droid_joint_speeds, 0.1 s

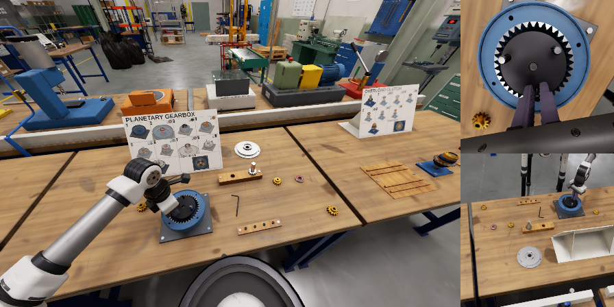R joints -117 87 85 134 87 91 19, 478 252 89, 7 -6 -100, -59 -81 0, 10. Torso joints 688. Base. Camera 252 13 605, 72 12 -68, 16 -99 0

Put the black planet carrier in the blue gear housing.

[0.01, -0.02, 0.07, 0.02, 0.06, -0.03, -0.02, 1.00, 0.000, 0.000, 0.000, 0.00]
